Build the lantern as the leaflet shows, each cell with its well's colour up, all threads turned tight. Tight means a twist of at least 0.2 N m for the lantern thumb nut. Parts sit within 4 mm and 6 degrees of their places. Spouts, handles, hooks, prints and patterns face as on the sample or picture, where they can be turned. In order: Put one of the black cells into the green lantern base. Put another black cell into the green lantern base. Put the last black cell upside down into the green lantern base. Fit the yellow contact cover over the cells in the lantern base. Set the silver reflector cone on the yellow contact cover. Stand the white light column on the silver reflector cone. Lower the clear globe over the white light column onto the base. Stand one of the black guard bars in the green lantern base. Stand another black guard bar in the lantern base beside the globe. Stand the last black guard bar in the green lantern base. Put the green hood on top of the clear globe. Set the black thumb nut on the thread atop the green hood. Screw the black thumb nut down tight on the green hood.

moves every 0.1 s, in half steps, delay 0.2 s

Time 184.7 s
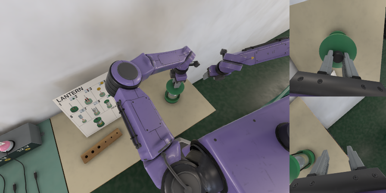C562 R594661365499594533600500503050e675586350 L544665355500600500503500400028e486578304

L500506500500652500500
L500506500500652500500
L500506500500652500500
L500504500500652500500
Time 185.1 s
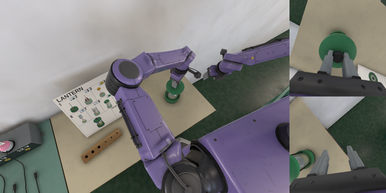C562 R594661365499594533600500503050e675586350 L544665355500600500429500429028e487577304

L500502500500646500500
L500502500500608500500
hold
L500502500500526500500
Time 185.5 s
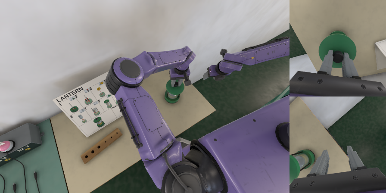C562 R594662365499594533600500503050e675586350 L544665355500600500400500503028e487576304

hold
hold
hold
L500502500500500500510
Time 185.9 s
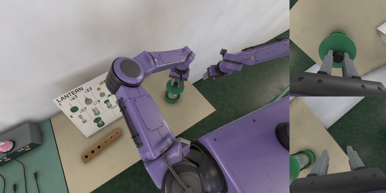C562 R594661365499594533600500503050e675586350 L544665355500600500405500530028e487576304

hold
hold
hold
L500500500500492500500
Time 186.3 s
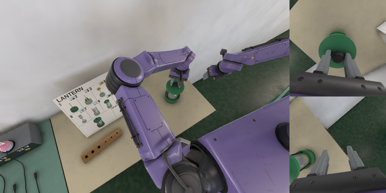C562 R594662366499594533600500503050e675586350 L544665355500600500405500530038e487576304

L500498500500454500500
L500498500500410500500
L500498500500374500500
L500498500500356500500
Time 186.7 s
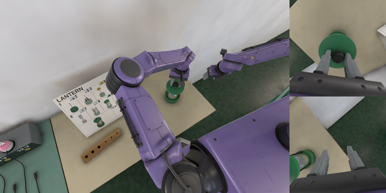C562 R594662366499594533600500503050e675586350 L544665355500600500402500520038e487576304

L500498500500350500500
L500500500500350500500
L500500500500350500500
L500500500502348499500
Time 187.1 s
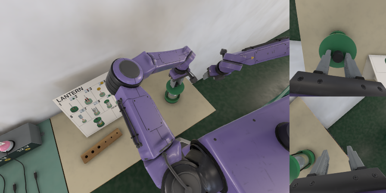C562 R594662366499594533600500503050e675586350 L544665356500600500415500447038e487577304

L500500500502348499500
L499500498500348500500
L499500498500348500500e498506501
L500500500500348500500
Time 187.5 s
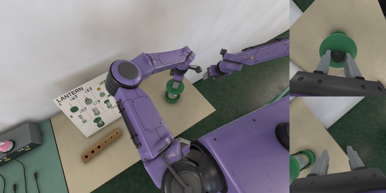C562 R594662366499594533600500503050e675586350 L544665356500600500480500402038e486578304

L500500500500348500500
L500500500500348500500
L500500500500348500500
L500500500500348500500
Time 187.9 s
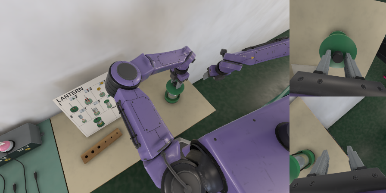C562 R594662366499594533600500503050e675586350 L544665356500600500558500419038e485579304

L500500500500348500500
L500500500500348500500
L500500500500350500500
L499500498500350500500
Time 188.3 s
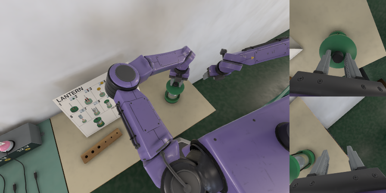C562 R594662366499594533600500503050e675586350 L544665356500600500599500487038e484581304

L499500498500348500500
L500500500501348502500
L500500500500348500500
L500500500500348500500
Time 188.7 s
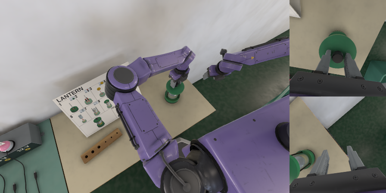C562 R594662366499594533600500503050e675586350 L544665356500600500578500563038e483584304

L500500500500348500500
L500500500500348500500
L500500500500348500500
L500500500500356500500e495514497
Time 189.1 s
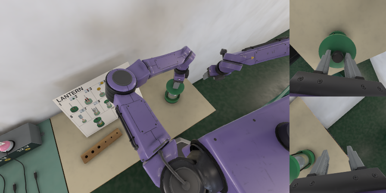C562 R594662366499594533600500503050e675586350 L544665355500600500507500600038e482587303

L499500498500394500500
L500500500500438500500
L500498500
L500500500500492500462
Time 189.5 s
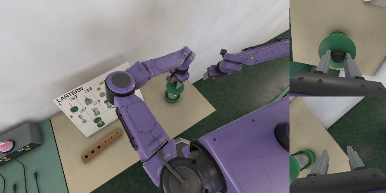C562 R594662366499594533600500503050e675587350 L544665355500600500440500580038e482589303

hold
L500500500
hold
L500500500500508500500
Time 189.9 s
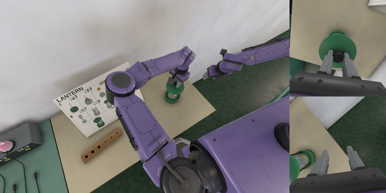C562 R594662365499594533600500503050e675587350 L544665355500600500435500576028e482589303

L500502500500544500500
L500502500500584500500
L500504500500618500500
L500506500500634500500
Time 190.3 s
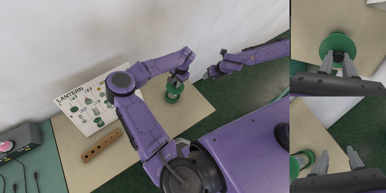C562 R594662366499594533600500503050e675587350 L544665355500600500443500582028e482589303

L500506500500640500500
L500506500500642500500
L498506501500644500500
L498506501500644500500
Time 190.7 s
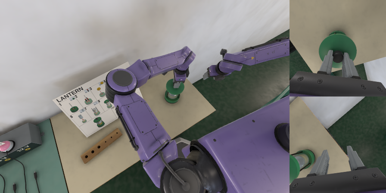C562 R594661365499594533600500503050e675587350 L544665355500600500510500600028e483587303

L498506501500644500500
L498506501500644500500
L500506500501642502500
L500506500501642502500
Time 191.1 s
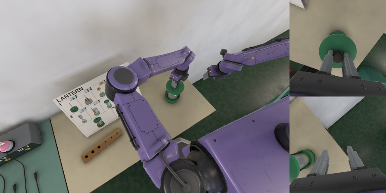C562 R594661365499594533600500503050e675587350 L544665355500600500577500564028e483584304

L500506500501642502500
L501506502501644502500
L501506502501644502500
L501506502501644502500
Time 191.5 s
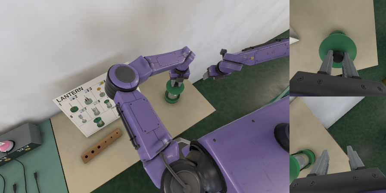C562 R594661365499594533600500503050e675587350 L544665355500600500600500493028e484582304

L500506500500644500500
L500506500500644500500
L500506500500644500500
L500506500500644500500
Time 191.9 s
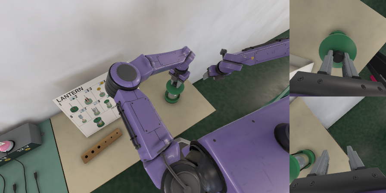C562 R594661365499594533600500503050e675587350 L544665355500600500567500425028e485580304

L500504500500642500500
L500502500500636500500
L500502500500600500500
L500502500500560500500
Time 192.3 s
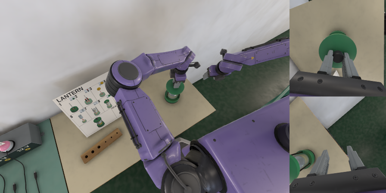C562 R594661365499594533600500503050e675587350 L544665355500600499496499400028e486578304

hold
hold
hold
hold
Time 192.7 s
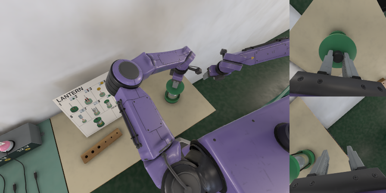C562 R594662365499594533600500503050e675587350 L544665355500600499462499408028e486578304

L500506500500514500500
L500512500500528500500
L500516500500540500500
L500520500500546500500
L500522500500548500500
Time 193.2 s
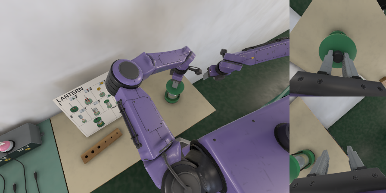C562 R594661365499594533600500503050e675587350 L544665355500600499457499410028e486578304

L500522500500550500500
L500522500500550500500
L500522500500550500500
L500522500500550500500
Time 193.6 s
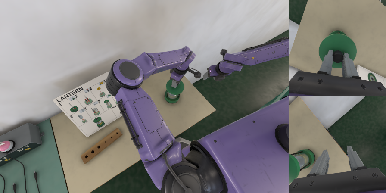C562 R594661365499594533600500503050e675587350 L544665355500600500436499423028e487577304

L500522500500548500500
L500522500500544500500
L500522500500540500500
L500522500500534500500
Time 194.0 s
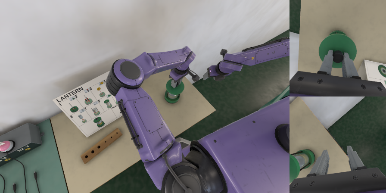C562 R594661365499594533600500503050e675587350 L544665356500600500418500442028e487577304

L500522500500530500500
L500522500500526500500
L500522500499522498500
hold
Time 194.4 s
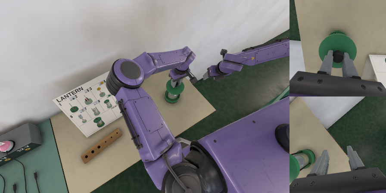C562 R594661365499594533600500503050e675587350 L544665356499600500409500458028e487577304

hold
hold
hold
L500510500
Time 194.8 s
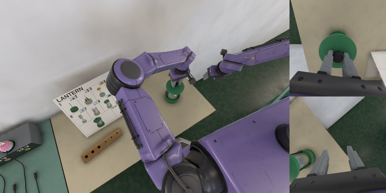C562 R594661365499594533600500503050e675587350 L544665356499600500406500465028e487577304

L500502500499504498522
L500500500
hold
hold
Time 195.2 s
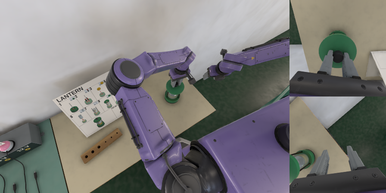C562 R594662365499594533600500503050e675587350 L544665355499600500406500466042e487577304

L501492498
L501474498
L496454499
L471440500498500501500
